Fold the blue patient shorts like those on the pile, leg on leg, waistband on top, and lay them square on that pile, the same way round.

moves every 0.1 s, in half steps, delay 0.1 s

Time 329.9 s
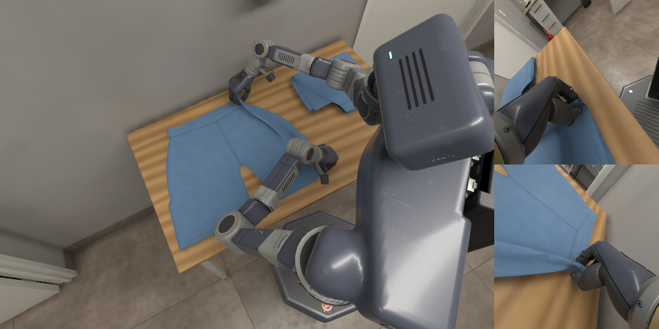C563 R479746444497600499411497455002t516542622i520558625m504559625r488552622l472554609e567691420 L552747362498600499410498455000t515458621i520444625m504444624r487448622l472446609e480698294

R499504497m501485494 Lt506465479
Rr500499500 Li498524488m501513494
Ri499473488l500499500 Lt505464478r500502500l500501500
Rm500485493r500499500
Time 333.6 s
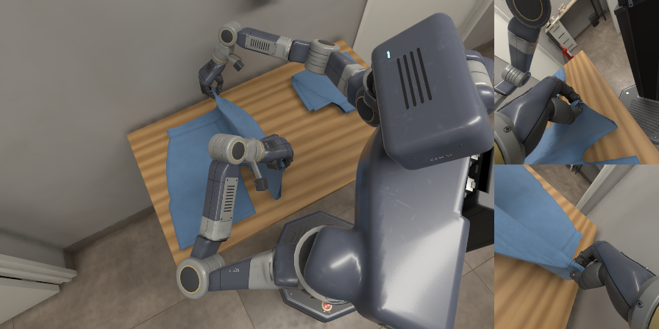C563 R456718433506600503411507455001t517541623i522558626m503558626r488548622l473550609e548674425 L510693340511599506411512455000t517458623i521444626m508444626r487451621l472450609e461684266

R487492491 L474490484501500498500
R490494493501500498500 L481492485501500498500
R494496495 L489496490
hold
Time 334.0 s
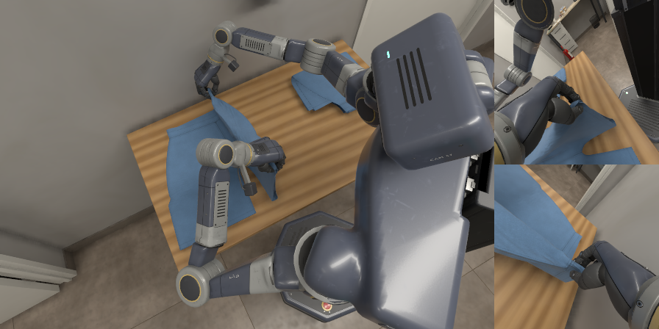C563 R453718432508600503411508455002t517541623i522558626m503558626r488548622l473550609e545672424 L505691338512599506411513456000t517458623i521444626m508444626r487451621l472450609e462684263

hold
hold
hold
hold
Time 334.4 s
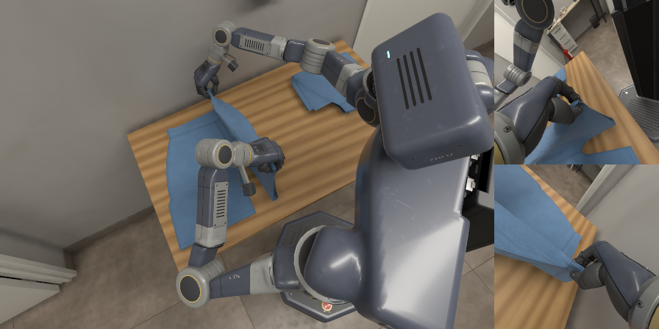C563 R453718432508600503411508455001t517541623i522558626m503558626r488548622l473550609e545672424 L505691338512599506411513456000t517458623i521444626m508444626r487451621l472450609e461684263

hold
hold
hold
hold
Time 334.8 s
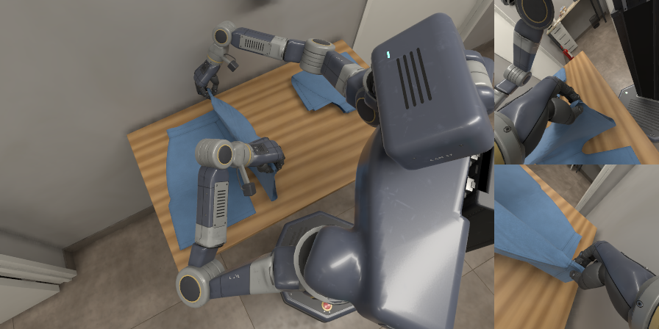C563 R453718432508600503411508455001t517541623i522558626m503558626r488548622l473550609e545672424 L505692338512599506411513456000t517458623i521444626m508444626r487451621l472450609e461684263

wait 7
R504498497 L503500499
R505498498 L504500500 B501501500
R508498502 L508498502 B502502500
R510498503 L509498500 B503504501
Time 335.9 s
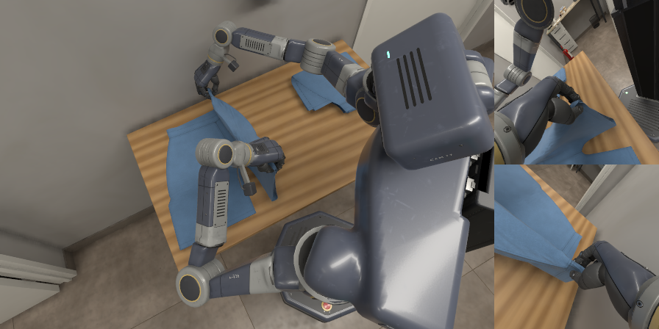C563 R453718432508600503411508455001t517541623i522558626m503558626r488548622l473550609e545673424 L506692338512599506411513456000t517458623i521444626m508444626r487451621l472450609e461684263

R512498504 L511500501 B503504501
R514498503e511496506 L512500502 B504505501
R518498505502502501500 L516498504 B505506501
R520498508 L519498507 B505507501
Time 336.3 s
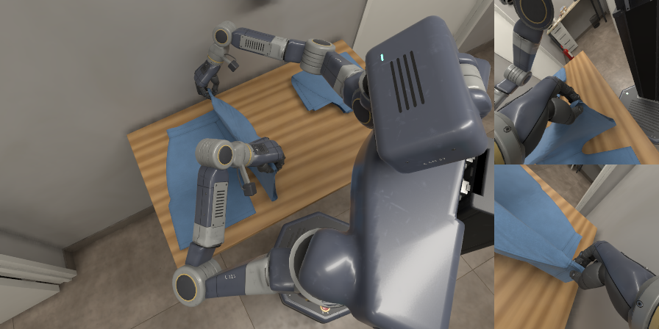C563 R453717432507600504411508455001t517541623i522558626m503558626r488548622l473550609e545673424 L506692338512599506411513455000t517458623i521444626m508444626r487451621l472450609e458684263

R520498508 L519498507 B506507501
R522498509 L521498507501502498500 B507508502
R524498510 L523500507 B507509502
R526500511 L522500509 B507510502
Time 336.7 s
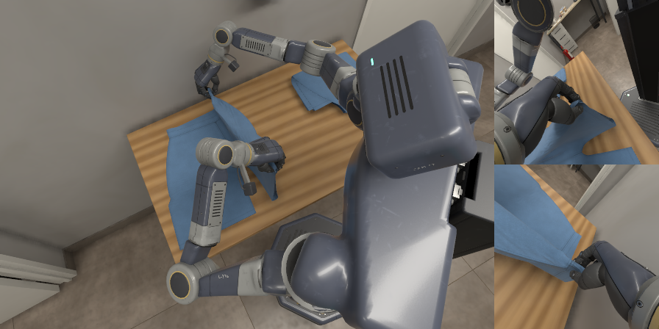C563 R453718432507600504411508455001t517541623i522558626m503558626r488548622l473550609e545674423 L506692338512599506411514456000t517458623i521444626m508444626r487451621l472450609e455684264

R528498510 L527498509 B508511502
R530496511 L528498510e497490519 B509511502
R530498511500502500500 L528498510 B509511502
R531498514 L528498510 B510512502
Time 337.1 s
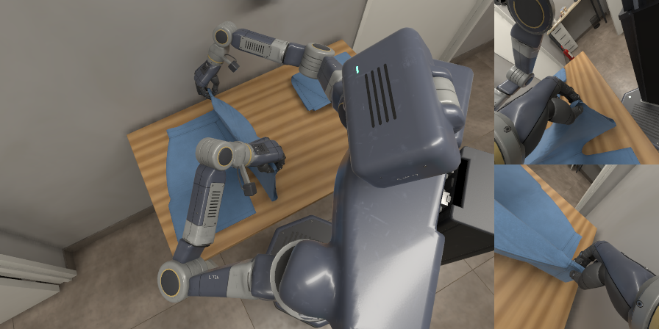C563 R453718431507600504411508455001t517541623i522558626m503558626r488548622l473550609e544675421 L506692338512599506412514455000t517458623i521444626m508444626r487451621l472450609e449682265

R533498515 L530500511502502501500 B510512502
R533498515 L530500511 B510513503
R536498514 L532498512 B510513503
R536496514501502498500e524496506 L534498513500500500500 B511513502
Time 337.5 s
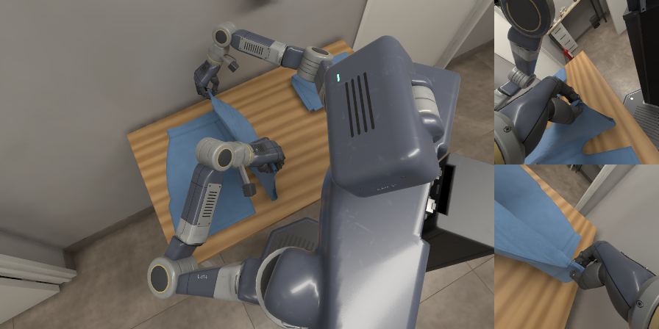C563 R453718431507600504411508455001t517542623i522558626m503558626r488548622l473550609e542677418 L506692338512599506411513455000t517458623i521444626m508444626r487451621l472450609e443682267

R535496516 L532498512 B511513502
R536498517 L531498514500502500500 B510513503
R536498514 L532498512 B510513503
R536498514 L534498513 B510513502
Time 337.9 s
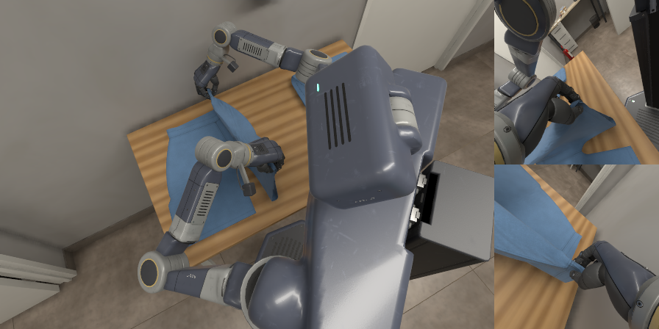C563 R453718431508600504411509455001t517541623i522558626m503558626r488548622l473550609e541677416 L505692338512599506411513455000t517458623i521444626m508444626r487451621l472450609e438680270

R533498515 L532500512 B510513502
R533498515500502500500 L530500511 B510513502
R532498512 L530498511 B510512503
R532498512 L530498511501502498500e505490525 B510512503
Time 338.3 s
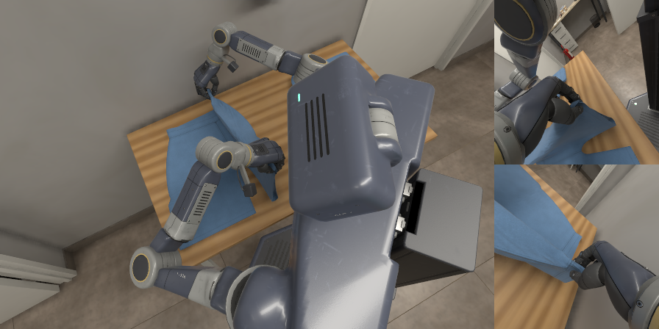C563 R453718431508600504411509455001t517541623i522558626m503558626r488548622l473550609e539678412 L505692338511599506412513455000t517458623i521444626m508444626r487451621l472450609e433679272

R529498513 L528498512 B509511502
R529498513 L527498509 B509511501
R528498510e517494502 L527498509 B508510502
R528498510500502500500 L525500508 B508510502
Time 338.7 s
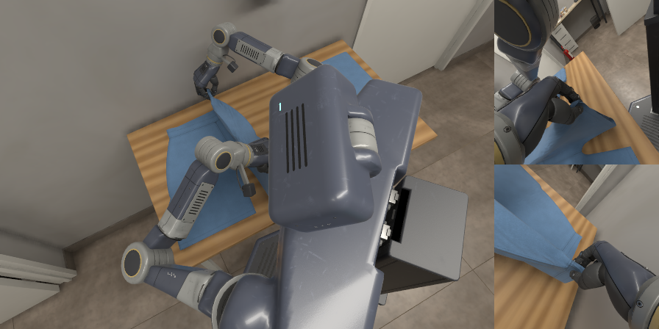C563 R453718431508600504411508455001t517542623i522558626m503558626r488548622l473550609e537678409 L505691338512599506412514455000t517458623i521444626m508444626r487451621l472450609e429678273

R524496510 L523500507 B507509502
R522498509 L521498507500502500500 B507508502
R519498507 L518498505 B506507502
R519498507 L517498507 B505507501
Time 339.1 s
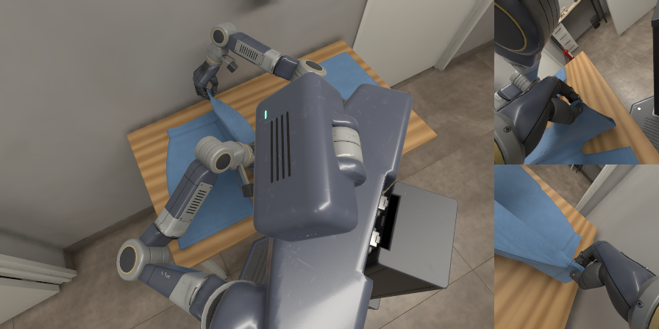C563 R452718431508600504411508455001t517541623i522558626m503558626r488548622l473550609e536678407 L505692338512599506412514455000t517458623i521444626m508444626r487451621l472450609e427677275

R515498506 L515500506 B505506501
R514498503 L512498502 B504505501
R512498502 L509498500 B503504501
R510498503 L509498500 B502503500
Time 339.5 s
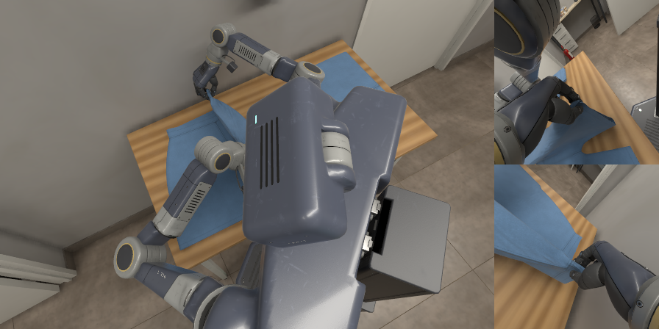C563 R452718431508600504411508454001t517541623i522558626m503558626r488548622l473550609e535678405 L505692338512599506412514455000t517458623i521444626m508444626r487451621l472450609e426676275

B502502500
R503496499 L505500498
hold
hold
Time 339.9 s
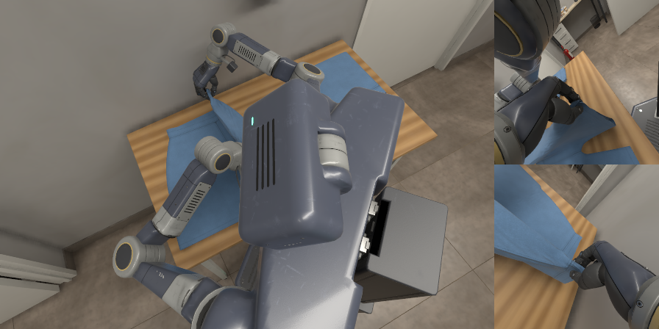C563 R452718431508600504411508454001t517542623i522558626m503558626r488548622l473550609e534678405 L505692338512599506412514455000t517458623i521444626m508444626r487451621l472450609e425676276

R502498496
hold
hold
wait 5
R496498495501500498500 L490500493501500498500
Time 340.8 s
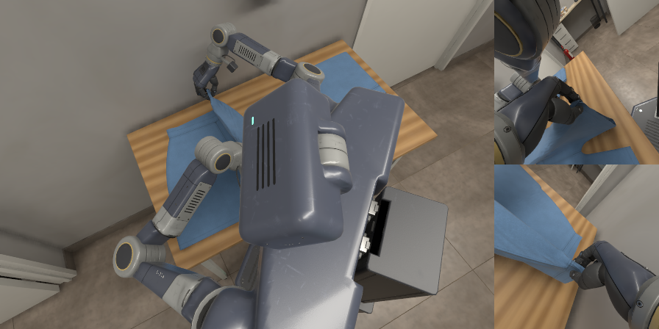C563 R452718431508600504411508454001t517541623i522558626m503558626r488548622l473550609e534678405 L505692338512599506412514455000t517458623i521444626m508444626r487451621l472450609e425676276

R490498493503500495500 L480500487502500496500
R487498491504500493500 L473498483503500495500
R486498488505500494500 L471498483504500493500
R484498487506500492500 L469500482504500493500
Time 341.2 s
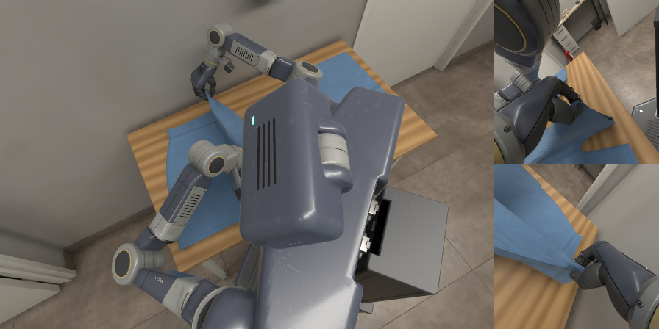C563 R450718430511599505412513455001t517541623i522558626m503557626r488548622l473550609e531677406 L501692336515599508412517455000t517458623i521444626m508444626r487451621l472450609e423680269

R483496489505500491500 L467500481504500493500
R481496488505502491500 L463498481504500493500
R480498487506502489500 L459500479504500493500
R478500486506500489500 L458500476504502493500
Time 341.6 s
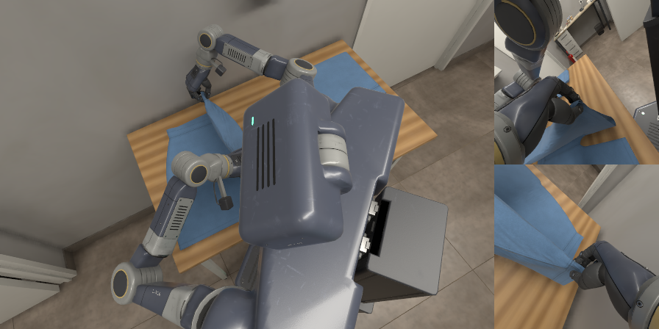C563 R446718428518598509413520456002t517541623i522558626m503557626r488548622l473550609e526675407 L493692332521597510413523456000t517458623i521444626m508444626r487451621l472450609e423686259

R480500487507500490500 L457500475505502491500
R478500486508500488500 L453506473506500489500e504526444
R476502485506500488500 L451512472506500489500
R474506484506500488500 L449518472506500489500
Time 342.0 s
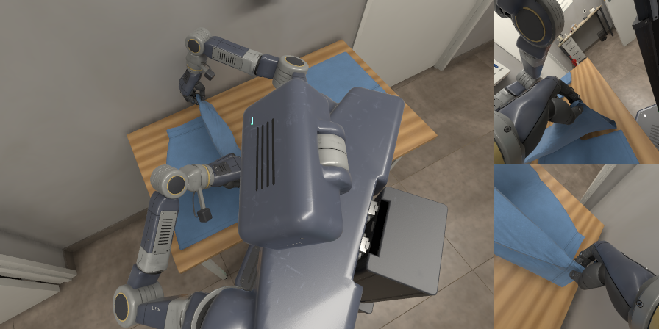C563 R441718425527595514415530457002t517541623i522558626m503557626r488548622l473550609e519672408 L483693327528595514415532457000t517457623i521444626m508444626r487451621l472450609e424692247

R476508485506500488500t505539476 L449522473506500489500
R477510484506500488500 L449526473506500489500
R479512484506500488500 L451528472506500489500
R478512486508500488500i497471486 L453530473505500491500m497515492
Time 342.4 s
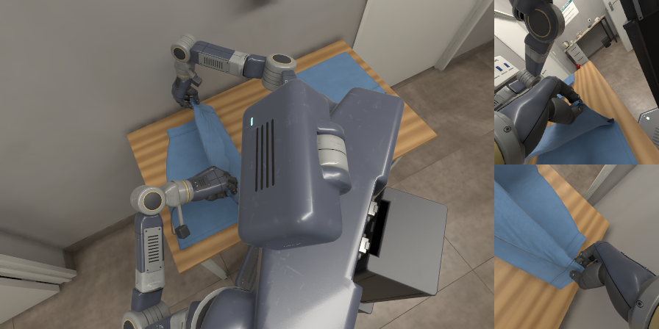C563 R436720423536592518418540459001t517541623i522558626m503557626r488548622l473550609e511670407 L472698322536591519418541459000t517457623i521444626m508444626r487451621l472450609e430699236

R478512486507500490500 L455532474505500491500
R478514486506500489500m502484493 L456536477503500490500i498527487e520516470
R480514487506500489500 L458540476504500488500r500501500l500501500e517514475
R480516487506500489500l500499500 L460540477505500491500e519514481
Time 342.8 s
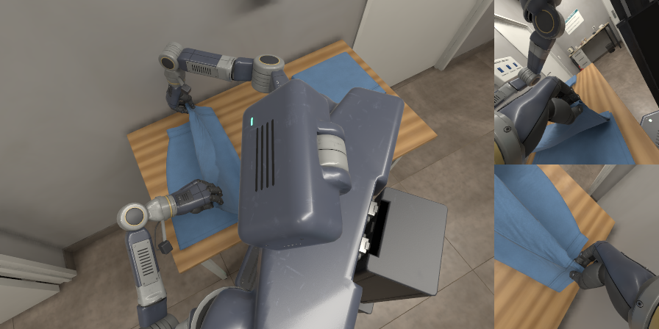C563 R431724420543587522422549461002t517541623i522557626m505557626r488548622l473550609e502668405 L462705317543587522422549460000t516457622i521444626m502445626r487451621l472450609e435704230

R482516486505500491500m499484492r500499500 L464540479505500491500t506462476e518512487
R486516488505500491500 L468540483505500491500i498527486r501501500
R487516491505498491500 L473540483504500493500
R487516491504498493500t505540475i497471486 L474538484503500495500
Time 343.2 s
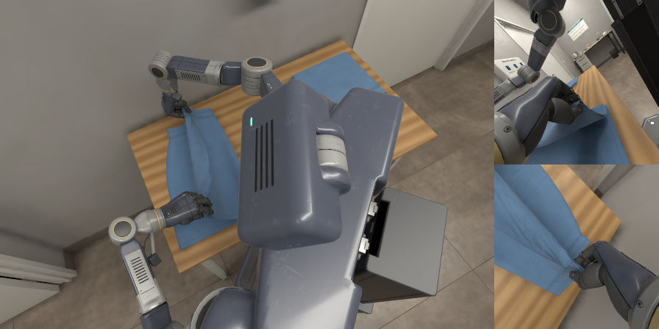C563 R428727418550583525426556463000t517541623i522557627m501554626r488548622l473549609e494668402 L454715313550583525426556462000t516458623i521444626m502445626r487452622l472451609e439707227

R488516492505500494500t504540475 L478538486503500495500r500501500
R490516493505500494500 L481536488504500493500
R490514493503500495500 L483536489503500495500
R491514491503500495500i497470485 L484532492503500495500
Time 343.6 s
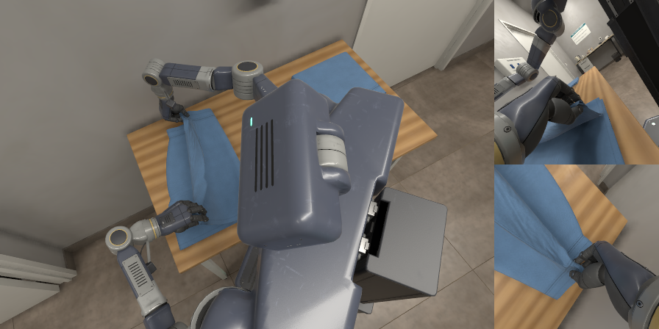C563 R425731417554580528429560464000t518542623i522558627m501554625r488547622l473549609e489668399 L450723311554580527429561464000t516458623i522444626m502445626r488452622l472451609e442708227

R493514492503500495500 L488530494503500495500
R496512495503500495500 L490528493502500496500
R497510496 L492524494502500496500
R499504497 L496514495
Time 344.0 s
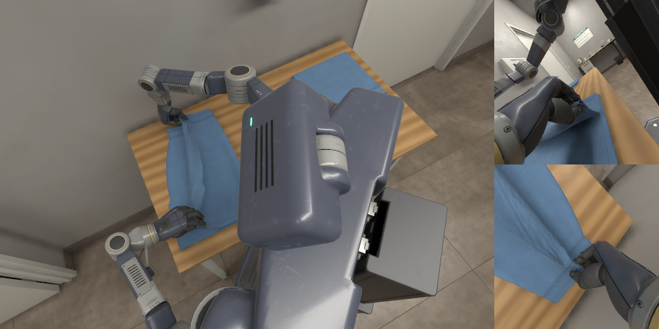C563 R423734416557577529431564465000t517542623i522558627m501554625r488547622l473549609e485669396 L447730309557577529431564465000t516457623i522444626m502445626r487452622l472451609e442709228

hold
hold
hold
R501498498501500498500
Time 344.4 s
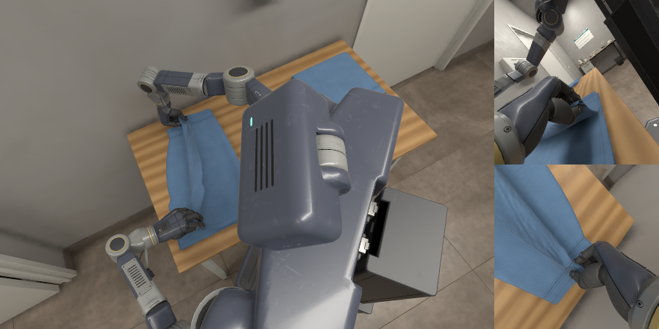C563 R423735416557577529431564465000t517542623i522558627m501554625r488547622l473549609e485669396 L446731309557577529432564465000t516457623i522444626m502445626r487452622l472451609e442709228

hold
hold
hold
L504498497
Le492494498
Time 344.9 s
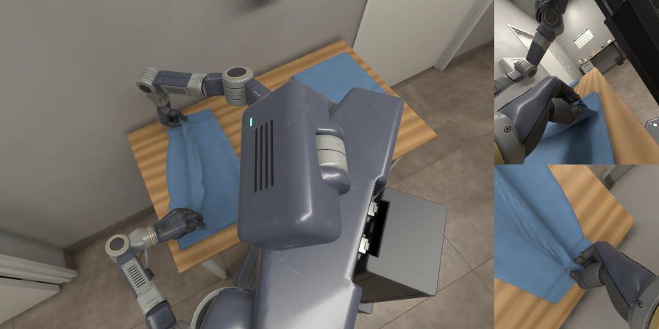C563 R423735416558576529432565465000t517542623i522558627m501554625r488547622l473549609e484669395 L446731309557577529432564465000t516457623i522444626m502445626r487452622l472451609e442709228

hold
hold
hold
hold
R501502498 L499504497
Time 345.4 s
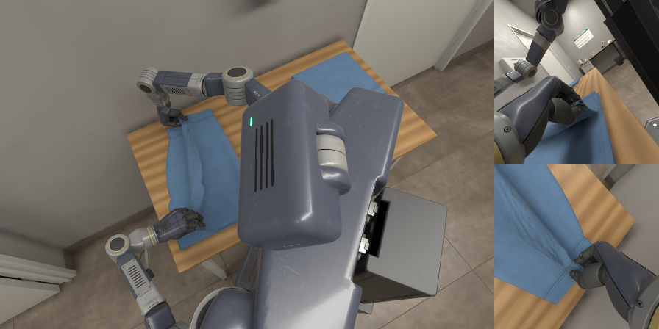C563 R423735416558576529432564466000t517542623i522558627m501554625r488547622l473549609e484669395 L446731309557577529432564465000t516457623i522444626m502445626r487452622l472451609e442708227

R499506497502500496500 L496510495
R498508495503500495500 L494514495501500498500
R497508494503500495500 L494518495
R497510494503500495500 L495520493
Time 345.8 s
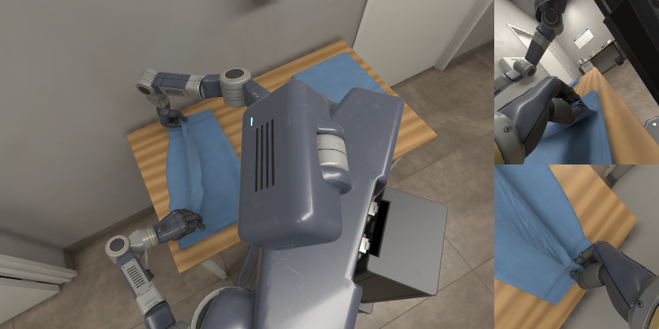C563 R422737416560575530433567466000t517542623i522558627m501553625r488547622l473549609e481669393 L445733309558576529432565465000t516457623i522444626m502445626r487452622l472451609e442709228

R495512493505500494500 L493522492501500498500
R496512495505500494500 L493522492
R496512495504500493500 L492520494501500498500
R496512495504500493500 L492520494
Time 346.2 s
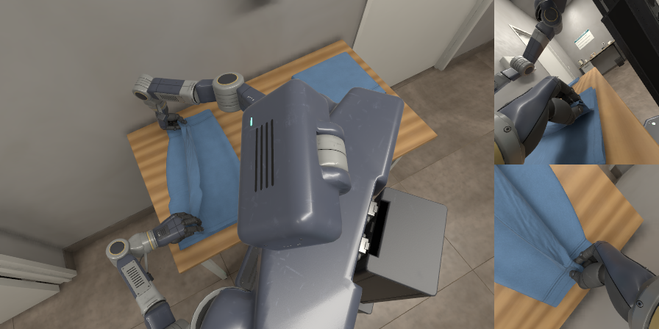C563 R421739415563571532437571469000t517542623i522558627m501553625r488547622l473549609e475669388 L443738307559575530433566466000t516457623i522444626m502445626r487452622l472451609e441709229

R497510494503498495500 L493518492
R498508495502498496500 L495514493
R500506496502500496500 L497512496501500498500
L499506497
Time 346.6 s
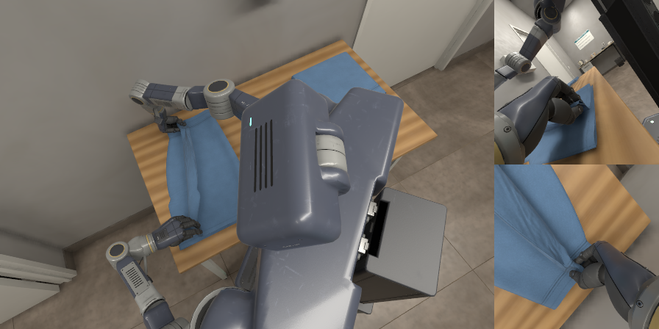C563 R420742414566568533440574469000t517542623i522558627m501553625r488547622l473549609e470669382 L442742306559575530433566466000t516457623i522444626m502445626r487452622l472451609e441708230

hold
hold
hold
L501500498
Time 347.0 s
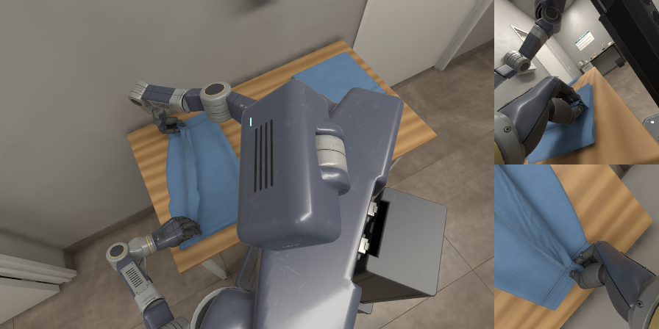C563 R420742414566567533440574470000t517542623i522558627m501553625r488547622l473549609e470669382 L441743306560574530434567466000t516457623i522444626m502445626r487452622l472451609e441708230

hold
R505498498
hold
hold
hold
